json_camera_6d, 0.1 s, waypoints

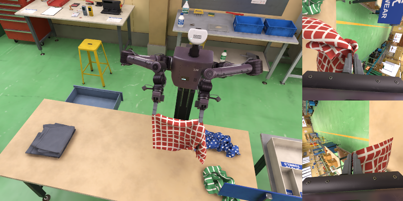R 19 74 1220, -16 98 -14, 10 16 98, 3. L 288 118 1189, -17 97 -15, -10 -17 -98, 3. Base. Camera 2217, 1 -70 -72
{"right": {"position": [0.019, 0.074, 1.220], "rotation": [-0.982, -0.142, 0.125, 0.101, 0.162, 0.982], "gripper": 0.003}, "left": {"position": [0.288, 0.118, 1.189], "rotation": [0.981, 0.151, -0.125, -0.099, -0.166, -0.981], "gripper": 0.003}, "base": [0.000, 0.000, 0.000]}

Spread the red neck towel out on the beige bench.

{"right": {"position": [0.021, 0.071, 1.215], "rotation": [-0.982, -0.144, 0.126, 0.102, 0.163, 0.981], "gripper": 0.006}, "left": {"position": [0.265, 0.114, 1.192], "rotation": [0.980, 0.152, -0.125, -0.098, -0.172, -0.980], "gripper": 0.012}, "base": [0.000, -0.001, 0.000]}
